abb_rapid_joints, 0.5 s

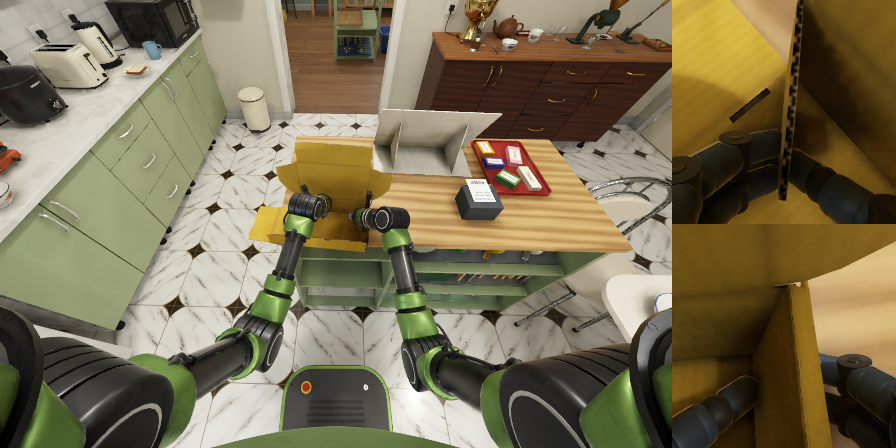R joints -9 9 101 30 -67 90, 650 -105 27, 61 -10 -79, -12 -99 4, 23, tips 0 -22 143, 12 18 145, -12 18 145. L joints -17 15 96 5 -64 135, 655 89 29, 37 28 -89, 61 -79 0, 0, tips 0 6 144, 12 -8 145, -12 -8 145. Torso joints 590. Base. Head 0 54. Camera 105 -1 745, 58 0 -81, 0 -100 0
T_ROB_R: MoveAbsJ [-9.3,8.6,100.9,30.0,-67.3,90.4], vmax, fine, tool0;
T_ROB_R: g_MoveTo 22.7;
T_ROB_R: Set_thumb [0.0,-22.0,142.5];
T_ROB_R: Set_index [11.5,18.0,144.6];
T_ROB_R: Set_middle [-11.5,17.7,144.8];
T_ROB_L: MoveAbsJ [-17.1,15.4,95.6,5.1,-63.8,134.6], vmax, fine, tool0;
T_ROB_L: g_MoveTo 0.0;
T_ROB_L: Set_thumb [0.0,5.8,143.6];
T_ROB_L: Set_index [11.5,-7.5,145.4];
T_ROB_L: Set_middle [-11.5,-7.7,145.5];
Set_torso [589.6];
Set_base [0.0,0.0,0.0];
Set_head [0.1,54.4];

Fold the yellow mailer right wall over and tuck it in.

T_ROB_R: MoveAbsJ [-9.0,8.7,100.5,30.4,-67.5,90.1], vmax, fine, tool0;
T_ROB_R: g_MoveTo 0.6;
T_ROB_R: Set_thumb [0.0,2.0,132.5];
T_ROB_R: Set_index [11.5,-10.1,133.2];
T_ROB_R: Set_middle [-11.5,-9.5,133.4];
T_ROB_L: MoveAbsJ [-16.9,15.4,95.2,5.7,-63.9,134.4], vmax, fine, tool0;
T_ROB_L: g_MoveTo 0.1;
T_ROB_L: Set_thumb [0.0,-20.3,127.4];
T_ROB_L: Set_index [11.5,16.5,132.3];
T_ROB_L: Set_middle [-11.5,17.2,131.5];
